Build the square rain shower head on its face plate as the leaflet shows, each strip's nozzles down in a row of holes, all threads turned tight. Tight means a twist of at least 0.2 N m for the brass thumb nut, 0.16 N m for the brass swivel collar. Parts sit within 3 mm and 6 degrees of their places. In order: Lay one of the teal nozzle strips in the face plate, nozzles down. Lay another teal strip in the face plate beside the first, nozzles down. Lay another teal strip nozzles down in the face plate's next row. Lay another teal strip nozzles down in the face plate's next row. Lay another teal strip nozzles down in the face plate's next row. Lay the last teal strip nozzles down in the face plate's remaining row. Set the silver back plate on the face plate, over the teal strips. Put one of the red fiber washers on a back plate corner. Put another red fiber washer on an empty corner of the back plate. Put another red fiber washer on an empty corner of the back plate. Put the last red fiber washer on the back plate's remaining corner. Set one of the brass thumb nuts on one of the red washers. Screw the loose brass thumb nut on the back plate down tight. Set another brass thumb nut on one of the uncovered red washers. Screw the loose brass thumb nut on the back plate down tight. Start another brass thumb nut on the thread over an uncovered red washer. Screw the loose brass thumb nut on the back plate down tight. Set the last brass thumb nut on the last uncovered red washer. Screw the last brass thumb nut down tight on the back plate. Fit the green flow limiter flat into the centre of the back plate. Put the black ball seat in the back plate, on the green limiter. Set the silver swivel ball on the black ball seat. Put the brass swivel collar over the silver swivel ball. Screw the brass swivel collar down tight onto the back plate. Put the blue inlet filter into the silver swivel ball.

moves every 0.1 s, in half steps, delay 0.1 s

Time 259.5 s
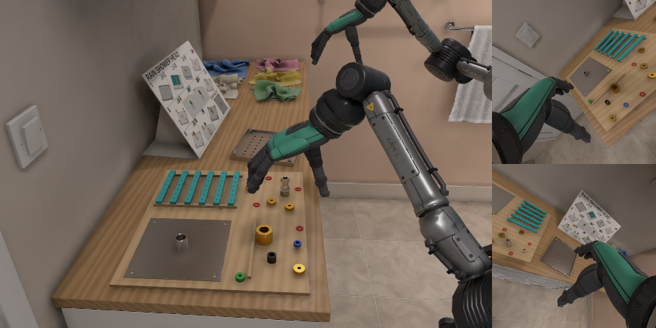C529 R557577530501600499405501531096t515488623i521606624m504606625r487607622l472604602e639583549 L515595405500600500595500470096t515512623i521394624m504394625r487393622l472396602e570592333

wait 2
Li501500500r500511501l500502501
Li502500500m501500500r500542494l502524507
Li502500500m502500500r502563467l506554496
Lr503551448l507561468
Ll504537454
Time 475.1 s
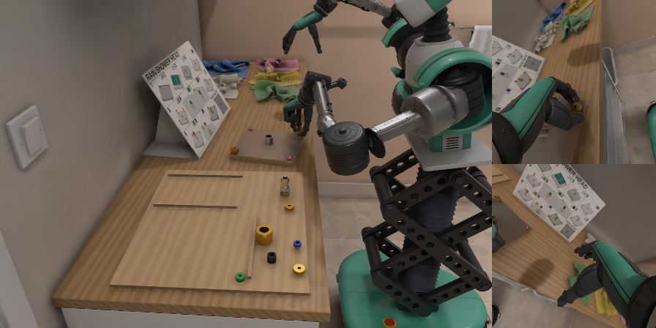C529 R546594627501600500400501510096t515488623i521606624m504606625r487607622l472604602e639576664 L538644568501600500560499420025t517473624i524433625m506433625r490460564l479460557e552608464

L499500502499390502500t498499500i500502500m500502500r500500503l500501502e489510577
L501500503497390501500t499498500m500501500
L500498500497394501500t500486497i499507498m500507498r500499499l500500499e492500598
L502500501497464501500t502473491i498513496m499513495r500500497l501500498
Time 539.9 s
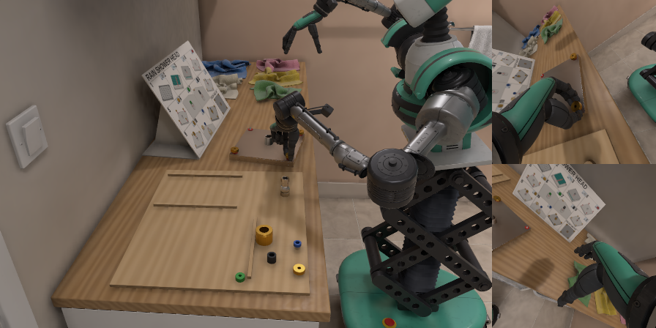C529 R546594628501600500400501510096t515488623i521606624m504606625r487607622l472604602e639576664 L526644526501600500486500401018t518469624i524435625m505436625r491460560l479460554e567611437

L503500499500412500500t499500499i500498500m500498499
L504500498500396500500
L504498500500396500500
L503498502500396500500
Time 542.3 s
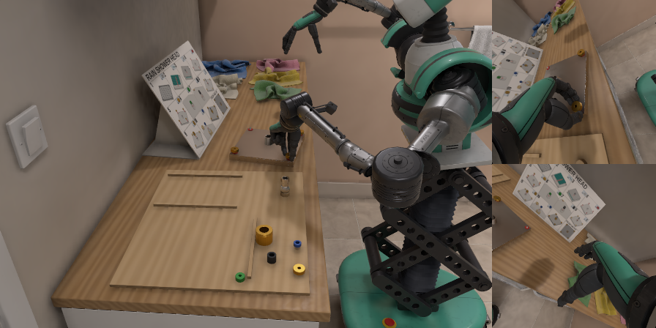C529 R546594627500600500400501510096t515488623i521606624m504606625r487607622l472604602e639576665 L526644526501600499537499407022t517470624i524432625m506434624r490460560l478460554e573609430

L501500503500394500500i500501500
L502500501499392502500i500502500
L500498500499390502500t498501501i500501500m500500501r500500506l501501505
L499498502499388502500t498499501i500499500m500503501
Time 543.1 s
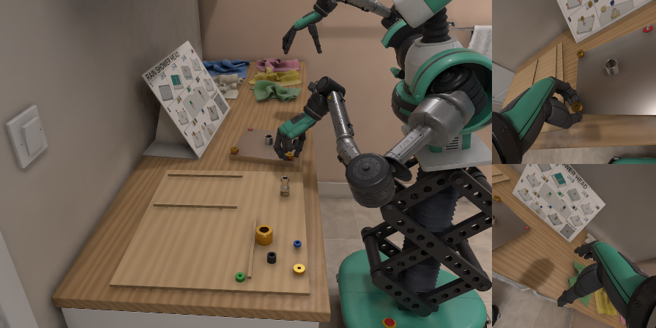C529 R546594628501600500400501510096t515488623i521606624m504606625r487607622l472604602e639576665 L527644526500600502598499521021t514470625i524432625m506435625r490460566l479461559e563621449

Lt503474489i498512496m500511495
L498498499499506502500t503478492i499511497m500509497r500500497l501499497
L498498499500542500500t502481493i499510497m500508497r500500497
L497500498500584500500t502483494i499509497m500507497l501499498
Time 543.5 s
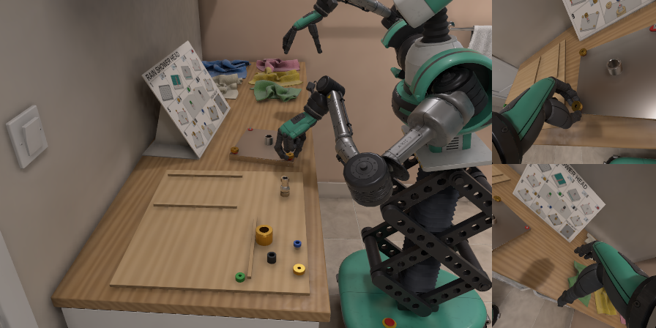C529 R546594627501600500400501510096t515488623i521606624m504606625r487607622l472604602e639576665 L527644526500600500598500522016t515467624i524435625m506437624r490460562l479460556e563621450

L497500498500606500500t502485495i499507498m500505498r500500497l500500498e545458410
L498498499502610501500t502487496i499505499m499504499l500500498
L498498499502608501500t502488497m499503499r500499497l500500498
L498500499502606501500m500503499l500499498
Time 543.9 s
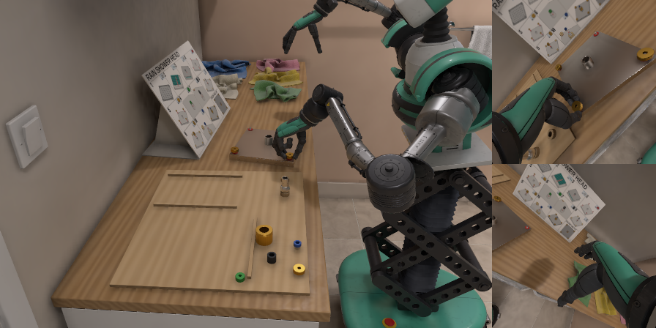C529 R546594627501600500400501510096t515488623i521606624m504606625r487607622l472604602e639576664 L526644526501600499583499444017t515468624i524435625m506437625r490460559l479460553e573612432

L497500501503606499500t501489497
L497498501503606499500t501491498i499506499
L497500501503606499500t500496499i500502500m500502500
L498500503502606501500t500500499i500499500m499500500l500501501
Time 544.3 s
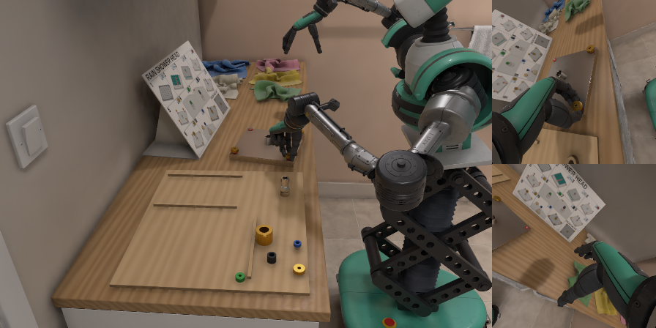C529 R546594627501600500400501510096t515488623i521606624m504606625r487607622l472604602e639576665 L526644526501600499518499402018t515468624i524434626m506436625r490459557l479459552e570610434

L501498503502546501500t500501500m499499500
L502500501502456501500t500501500i500498500m500498500
L504500498502406501500t500501500i500497500m500497500
L505498499502394501500i500498500m500499500
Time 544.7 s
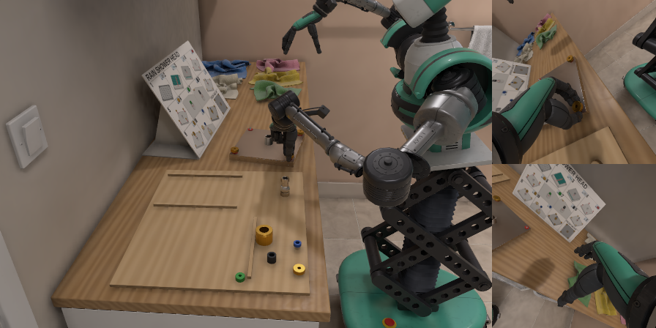C529 R545594628501600500400501510096t515488623i521606624m504606625r487607622l472604602e639576665 L525645526500600499511499401022t515471624i524433626m506435625r490459557l478460552e571610432

L503498502500394500500t500502500i500501500m500499500r500500501
L502500504500396500500t500502500r500501504l500500502
L501498503499394502500t500502500e482518526
L500498500499390502500m501499500l501502503
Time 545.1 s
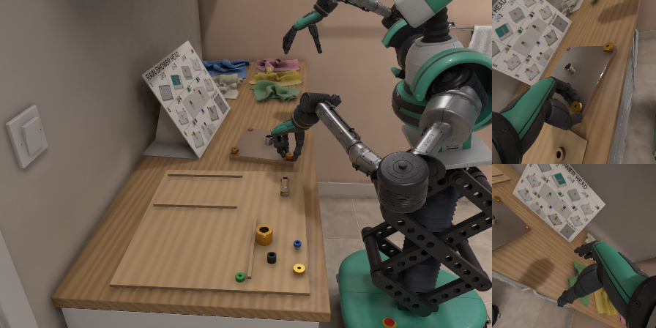C529 R546594628501600500400501510096t515488623i521606624m504606625r487607622l472604602e639576665 L526645526501600500578499437024t515472624i524433626m506434625r491460559l478460554e572612433

L499496502499388502500t500499500i500502500m501501500r499500506l501501506
L501498503499388502500t501490498i499505499m500504499r499500504l501501504
L499498502498438503500t500498500i500503500m500501500r500500504l500500503
L500498500499526502500t501495499i499503499m500502499r500500501e506484475
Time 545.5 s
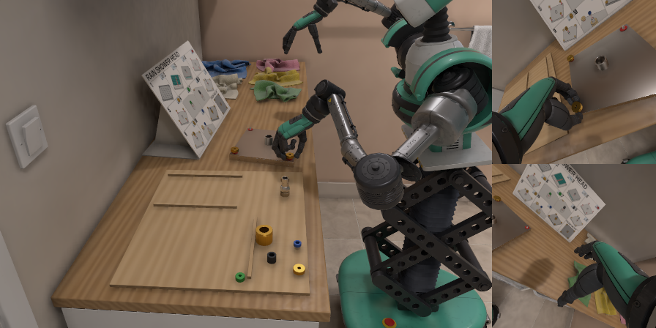C529 R546594627501600500400501510096t515488623i521606624m504606625r487607622l472604602e639576665 L526645526501600501600499505021t515471624i524435625m506435625r490460565l479461559e565618445

L499498497499588502500t502484495i499508497m500507497r500499498l500499498
L500498496499608502500t503474490i498513495m499511495r500500497
L501498498502610501500t502473490i498513496m499511496r500500497l501499497
L498498499502608501500t501476491r500500497l501499498
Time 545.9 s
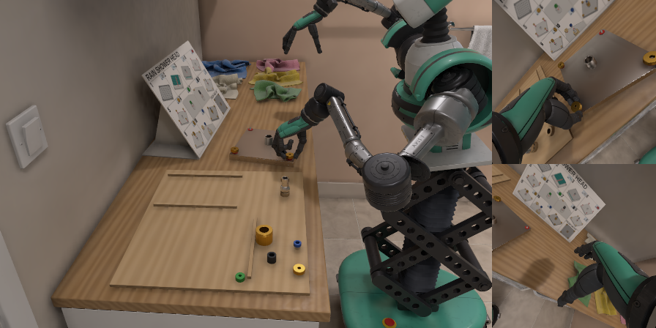C529 R546594627500600500400501510096t515488623i521606624m504606625r487607622l472604602e639576664 L527645526501600499587499451016t517468623i524436625m506436624r490460563l479460557e572611432

L498498499502606501500t501478491r500500497l501499498
L496498500503604499500t500480492i498513496m501509496r500500497l500500498
L496498500503606499500t500487496i499508498m500506498r500500499l500500499
L496498500502608501500t500498500i500501500m500501500r500500501l500500501
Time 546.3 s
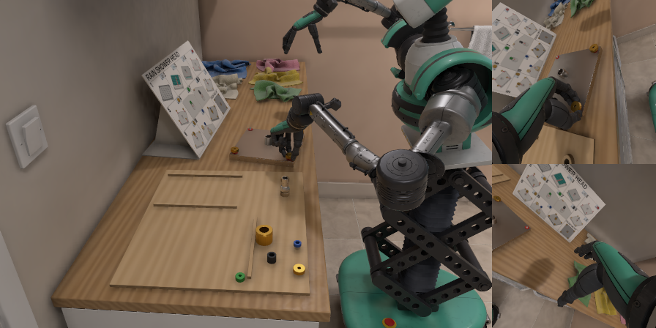C529 R546594627500600500400501510096t515488623i521606624m504606625r487607622l472604602e639576665 L526645526500600499536499407016t516468623i523436625m505437624r490460560l479460555e572609431

L497498501502576501500t500501500i500499500m499499500
L499498502503492499500t500501500i500498500m500498500
L500498500500422500500t499501500m500498500e531484460
L504498498500398500500m500499500e537494462
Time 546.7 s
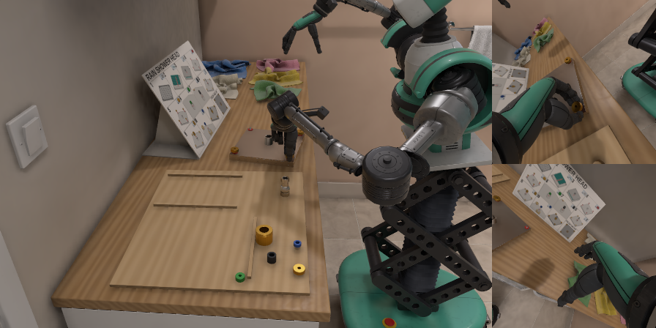C529 R545594628501600500400501510096t515488623i521606624m504606625r487607622l472604602e639576665 L526645526500600499504499400021t517471624i524434625m505435624r490460561l479460556e570609432

L504498500502396501500i500499500
L502500501500396500500m500501500e511520502
L501500503500394500500i500500499
L499498502499392502500t500501500i500501500r500500501
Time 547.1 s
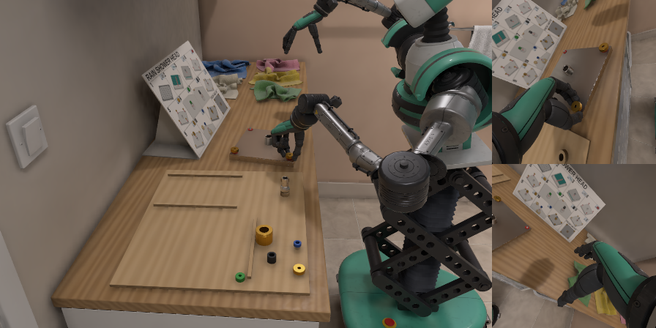C529 R546594628501600500400501510096t515488623i521606624m504606625r487607622l472604602e639576665 L526645526501600500573499432022t516471624i524433625m505435624r490460561l479460556e573612432

L500498500499390502500t499498500i500503500m501501501r500500505l500501504e454530565
L502498501497390501500t500493499i500502500m501502500r500500504
L499498502497410501500t501479494i499509498m500508497r500500501l500501501
L499498502497490501500t504469487i498514495m500513494r500500497l501500497e493498512
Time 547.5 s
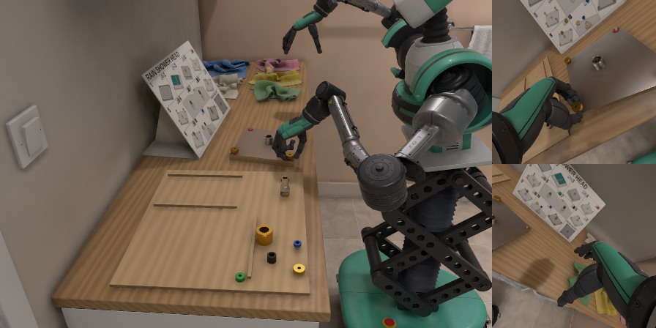C529 R546594627501600500400501510096t515488623i521606624m504606625r487607622l472604602e639576665 L527644526500600501600500505019t515470624i524435625m506436625r490460565l479461559e564619447

L500500500497570501500t504473489i498511496m500511495l501500497
L499498497499604502500t504476491m500510496r500500497l501499497
L498498499500610500500t503480493i499509497m499509497r500500497l500500498
L497498501500610500500t502483495i499509498m500508498l500500498
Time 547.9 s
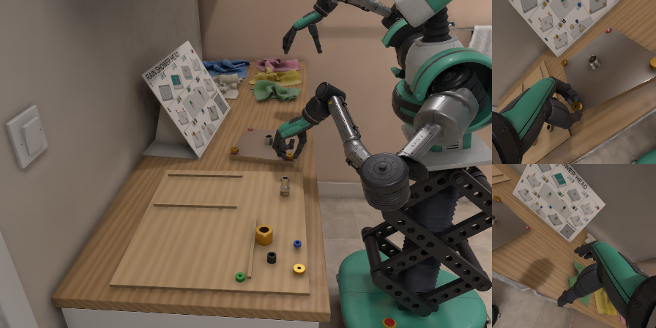C529 R546594627501600500400501510096t515488623i521606624m504606625r487607622l472604602e639576664 L527645526500600499591500459016t516467624i524435625m506437624r490460562l479460555e571612434

L499498502502608501500t501486496i499507498m500506498r500500497l500500498
L499498502502606501500t501488496m500505498l500499498
L497500501503606499500t501491497i499504499m500504498
L497500501503606499500t500496499i500501500m500501500r500500501l500500501
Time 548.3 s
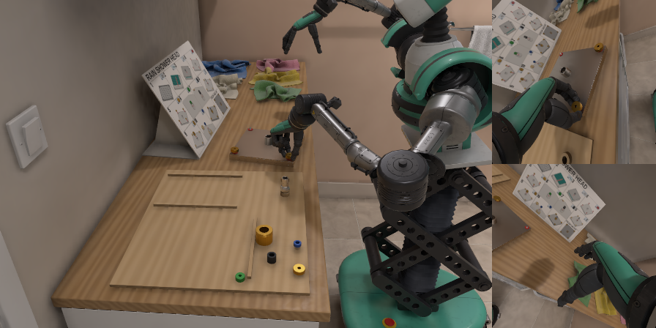C529 R546594627501600500400501510096t515488623i521606624m504606625r487607622l472604602e639576665 L526645526500600499534499406017t516468624i524436625m506437625r490460558l479460553e571609432

L499498502502598501500t500499500i500499500m500499500
L502498501502528501500t500501500i500499500m500499500
L502500501500442500500t500501500i500498500m500498500e523488469
L504500498498402499500t500501499i500497500m500497500
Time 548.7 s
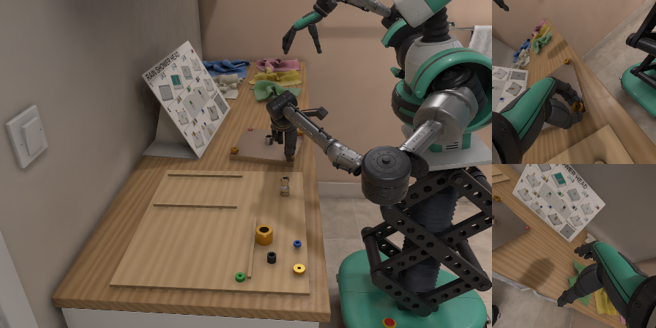C529 R545594628501600500400501510096t515488623i521606624m504606625r487607622l472604602e639576665 L526645526500600500496500400020t516471624i524434625m506436625r490460560l478460554e570609433

L505498499500396500500t500501500e530506474
L502498501502394501500t500501500i501500500
L499500502502394501500i500502500
L499498502499392502500t500501500
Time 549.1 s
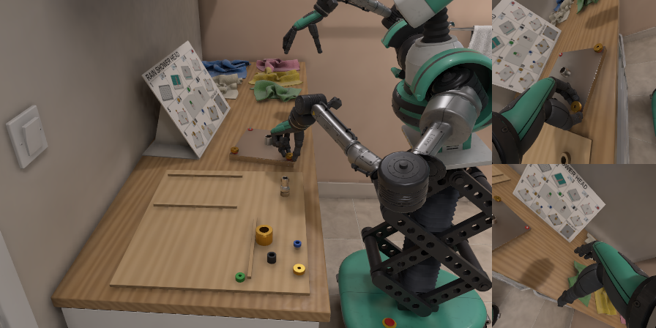C529 R546594627501600500400501510096t515488623i521606624m504606625r487607622l472604602e639576665 L526645526501600500567499426024t516472624i524432625m506433625r490460560l478460554e573611431

L502498501499390502500t499499500i499500500r500500506l500501506
L502498501499390502500i500501500m500501500e453532579
L499498502499390502500t500489497i499505499m500504499r500500504l500500503
L499498502497420501500t500498500i500502500m500502500r500500502l500500501
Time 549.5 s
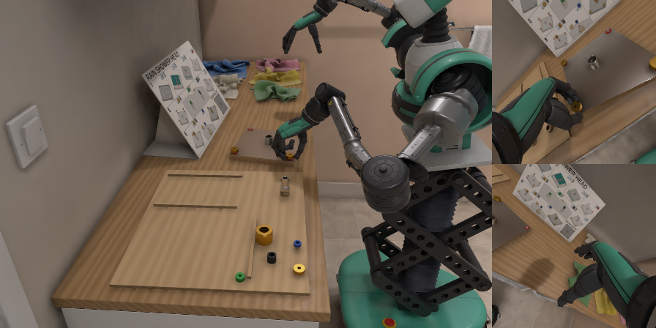C529 R546594627501600500400501510096t515488623i521606624m504606625r487607622l472604602e639576665 L526645526500600501600500498022t515471624i524434625m506434625r490460565l478461559e565619446

L500498500497466501500t501493498i500502499m500502499
Lt504482494i499508497m500507497r500499498l501500498
Lt505470488i498514496m500513495r500500497
Li498513496
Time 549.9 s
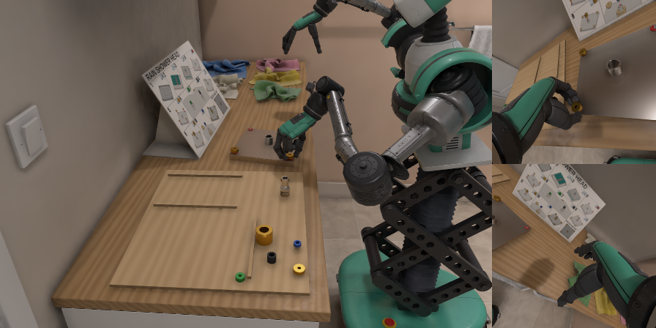C529 R546594627501600500400501510096t515488623i521606624m504606625r487607622l472604602e639576665 L527645526500600500597500523017t514468623i524436624m506437624r490460565l479461558e563620451

L497498501500532500500i498514496r500500497l501500497
L498498499500578500500t504474490i498513496m499509496e528468426
L499498497500602500500t504477492i498511497m500508497r500500497
L499500497502610501500t504481494i498509498m500506498r499500497l500500498
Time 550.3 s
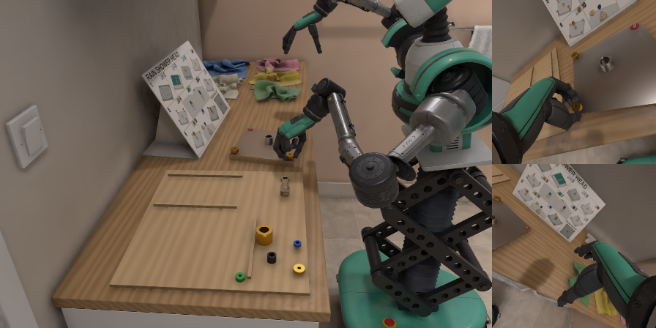C529 R546594627501600500400501510096t515488623i521606624m504606625r487607622l472604602e639576664 L527645526500600499599499486016t514468624i524436625m505438624r491460561l479461555e568615439

L498500499502610501500t502485495i498507498m500504499l500500498
L498500499502608501500t501489496i499506498m500503499r500499497l500500498
L498500499503606499500t500492497i499505498m500502499r500499498l500499498
L498500499503604499500t499493498m501502499
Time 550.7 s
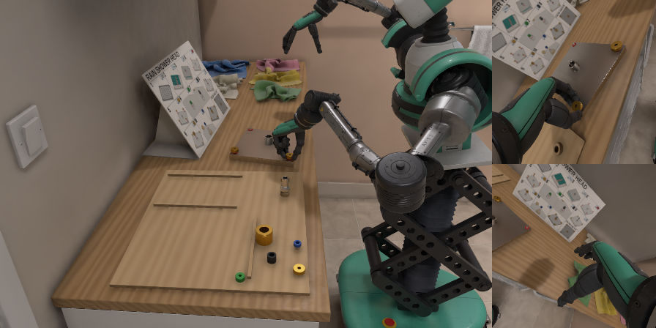C529 R546594627500600500400501510096t515488623i521606624m504606625r487607622l472604602e639576665 L526645526500600498558499418017t516468624i524434625m505437625r490460558l479460553e573609430

L498500499503606499500t500497499i499503499m500501499
L498498499502608501500t500499500i500501500m500501500r500501501l500501501
Lt500501500i500499500m499500500
L499498502501474498500t500502500i500499500m500499500e511490486
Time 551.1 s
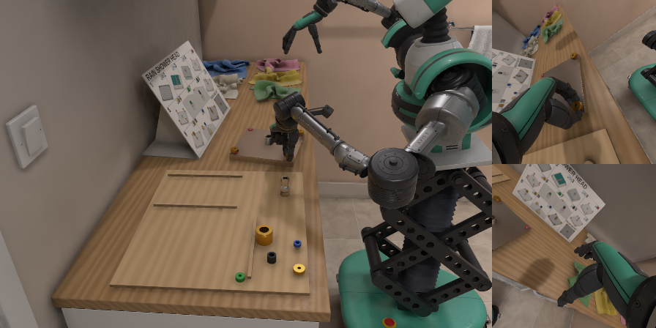C529 R546594628501600500400501510096t515488623i521606624m504606625r487607622l472604602e639576665 L526645526499600500486500401019t516468624i524433625m505436625r490460558l479460552e567610436

L502500501499412497500t500502500i500498500m500498500
L504500500500396500500i500499500e535500465
L504500500502394501500e525518485
L501498503502394501500t499502500i500501500r500500503l501500502
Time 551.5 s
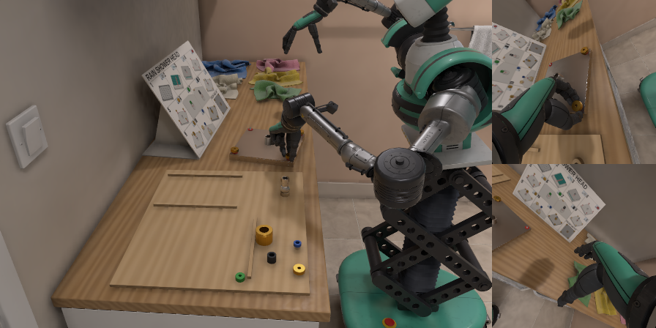C529 R546594627501600500400501510096t515488623i521606624m504606625r487607622l472604602e639576664 L526645525500600499544499410023t516470624i524431625m505434625r490460558l478461553e574610430

L501496503500394500500
L501498503500392500500t499502500m501499500r500500503l500500502
L499498502499388502500t499498500i500504500m501503500r500499506l500500505e453530570
L501498503499388502500i500505500
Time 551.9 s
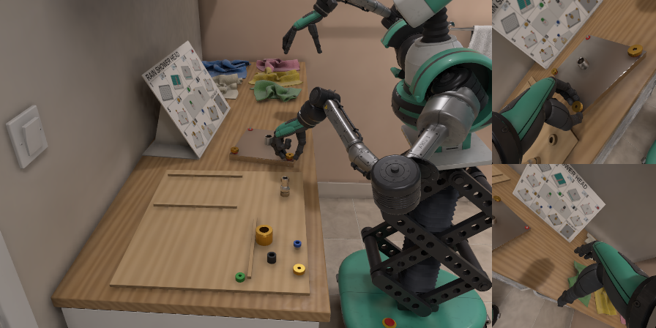C529 R546594627501600500400501510096t515488623i521606624m504606625r487607622l472604602e639576665 L526645526501600500595499470024t515472624i524432625m506433625r490460562l479461555e568616439

L501496503498424503500t500499500i500501500m500500501
L501498503497508501500t502488497i499504498m500503498r500500499l500499500
L498500499497578501500t503477492i498509497m499509496r500500497l500500497e530466431
L500500496500606500500t504471489i498512496m499512495
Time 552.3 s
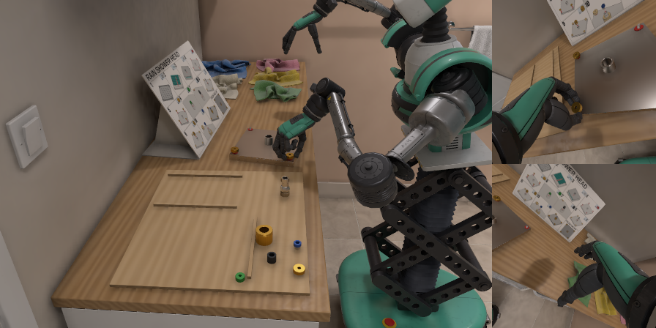C529 R546594628501600499400501510096t515488623i521606624m504606625r487607622l472604602e639576665 L526645526501600499600499494019t515470624i523437624m506437624r490460565l479460559e567616440

L499498497502610501500t502471488i498512496r500500497l501500498
L497498498502608501500i498515495m500512495r500500497l501499498
L496498500502606501500t499476491m500511496l501499498
L496498500503604499500t499478492i499513496m500510496r499500497l500500498
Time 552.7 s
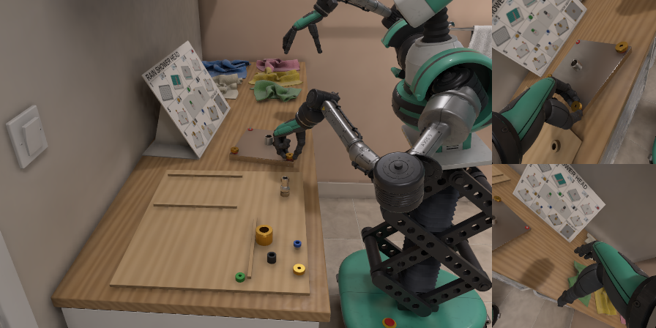C529 R546594627501600500400501510096t515488623i521606624m504606625r487607622l472604602e639576665 L526645526500600498564498423015t517467623i523436625m505438624r491460561l479460555e573609430

L497498498503604499500t499484495i499509498m500507498r500500498l500500499
L496498500503608502500t500495498i499502499m500502499r500500501l500500501
L497498501504590500500t501500500i499499500m500500499
L497498501503510499500t500501500i500499500m500499500
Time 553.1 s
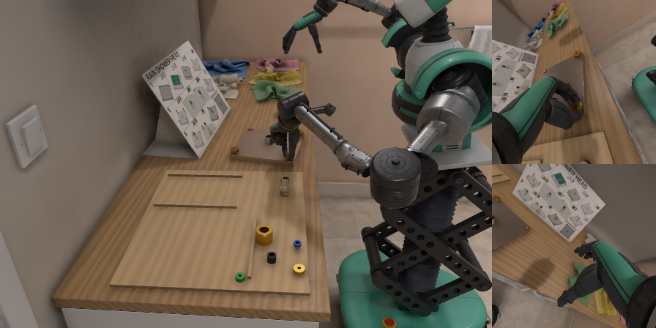C529 R546594628501600500400501510096t515488623i521606624m504606625r487607622l472604602e639576665 L526645526500600500492500400017t518469624i523435625m505437624r490460561l479460555e567610436

L498500499500432500500t499501500i500499500m500498500
L504500498500400500500
L504498500500396500500e528506477
L502498501500396500500
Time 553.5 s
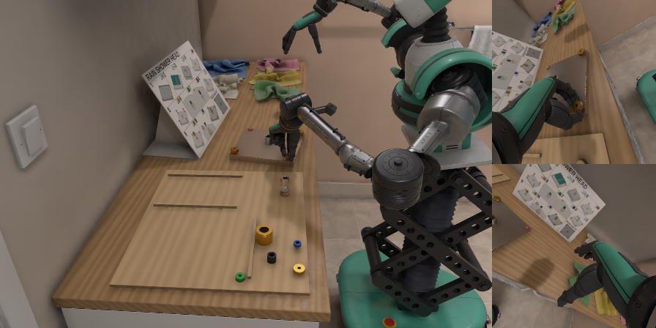C529 R546594627500600500400501510096t515488623i521606624m504606625r487607622l472604602e639576664 L526645525500600500538500407021t517470624i523433625m505435624r490460561l479460555e573610430

L501500503500394500500
L501500503500392500500
L501498503500390500500t498502501i500501500m501500501r500500505l500501504e460534562
L501498503498390499500t499497500i500501500m501500501
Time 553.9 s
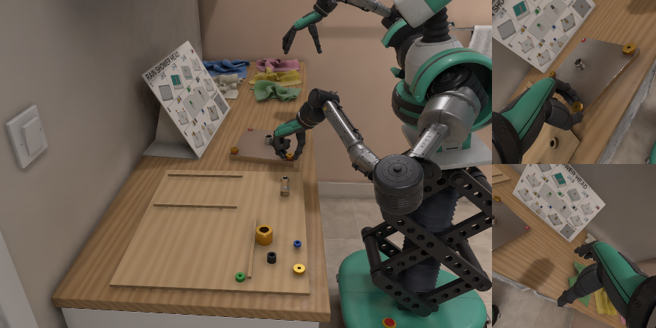C529 R546594627501600500400501510096t515488623i521606624m504606625r487607622l472604602e639576665 L526645526501600500593500463022t516471624i523433625m505435624r490460562l479460555e570616437

L501498503497400501500t501480494i499509498m500508497r500500501l500500502e451530589
L502500501497472501500t504466486i498516495m500515493r500500497l500500498
L498500499497558501500t505466485i498515495l501500497
L497500498497602501500t505469487m500512495r500500497l501499497
